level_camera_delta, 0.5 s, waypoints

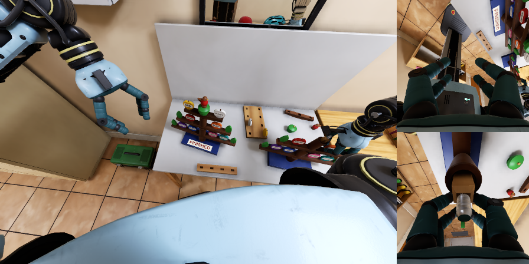R 514 470 200, 18 98 -3, 24 -2 97, 4, tips 19 -11 130, 19 9 131, -19 10 130, -19 -10 131. L -165 272 192, 29 91 -31, 73 0 68, 43, tips 19 29 131, 19 -30 131, -19 -30 131, -19 29 131. Base. Head -14 60. Camera 662, 0 87 50, 100 0 0

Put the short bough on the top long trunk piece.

R500500500500500500516t500493501i500509500m500508500r500493500 L500500500500500500501i500500500m500501500r500500500 B500500500
